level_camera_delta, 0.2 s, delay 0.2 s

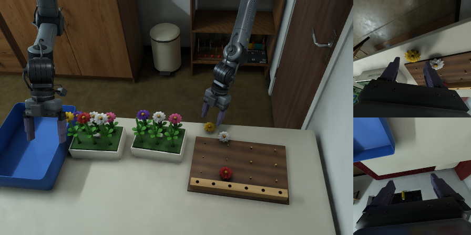R -445 746 574, -7 82 -57, 99 0 -12, 94. L 97 959 811, -21 94 -27, 77 0 -64, 63. Base. Camera 1787, -4 76 65, 100 5 0

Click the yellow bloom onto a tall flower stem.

R500500500 L498518498 B500500500
